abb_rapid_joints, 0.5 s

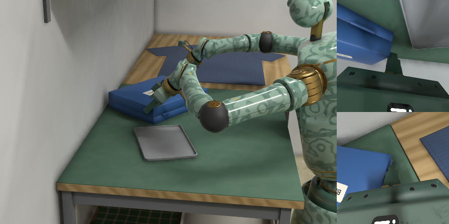R joints 106 24 -87 80 70 -73 -102, 771 -96 57, 70 10 -71, 14 -99 0, 0. L joints 92 55 -68 110 74 -90 -96, 676 282 61, 67 4 -74, -6 100 0, 0. Torso joints 129. Base. Camera -179 1809 747, 42 -83 -37, -89 -46 2
T_ROB_R: MoveAbsJ [106.3,23.6,-87.5,79.8,70.0,-73.0,-102.4], vmax, fine, tool0;
T_ROB_R: g_MoveTo 0.0;
T_ROB_L: MoveAbsJ [92.1,54.7,-68.5,109.6,73.7,-90.1,-96.0], vmax, fine, tool0;
T_ROB_L: g_MoveTo 0.0;
Set_torso [129.3];
Set_base [0.0,0.0,0.0];

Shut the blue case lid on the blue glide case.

T_ROB_R: MoveAbsJ [106.3,9.9,-85.7,54.2,70.9,-66.8,-113.2], vmax, fine, tool0;
T_ROB_L: MoveAbsJ [92.1,55.6,-69.4,116.5,74.7,-95.1,-88.1], vmax, fine, tool0;
